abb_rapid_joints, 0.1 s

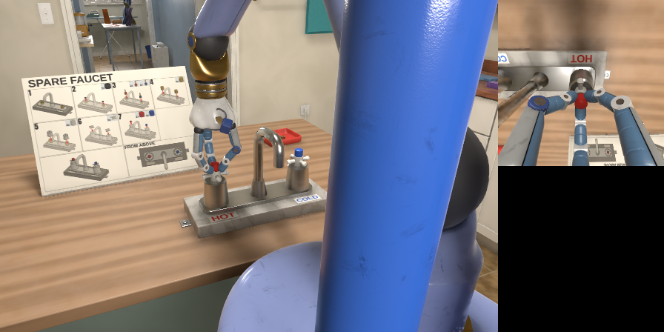R joints 0 31 11 103 -8 47 -46, 518 65 966, 1 0 -100, 50 87 0, 11, tips 0 -15 145, 13 6 145, -11 5 145. Torso joints 580. Base. Camera -179 263 1290, 85 -34 -41, -37 -93 -1
MoveAbsJ [0.3,30.8,10.8,102.9,-7.9,46.6,-45.5], vmax, fine, tool0;
g_MoveTo 11.4;
Set_thumb [0.0,-14.5,145.5];
Set_index [13.0,6.3,144.7];
Set_middle [-10.9,5.4,144.6];
Set_torso [579.9];
Set_base [0.0,0.0,0.0];

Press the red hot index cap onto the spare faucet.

MoveAbsJ [0.3,30.4,10.9,103.3,-7.9,46.6,-45.5], vmax, fine, tool0;
g_MoveTo 0.5;
Set_thumb [0.0,-1.6,139.1];
Set_index [-5.1,-3.2,135.4];
Set_middle [5.9,-3.7,135.1];
Set_torso [578.8];
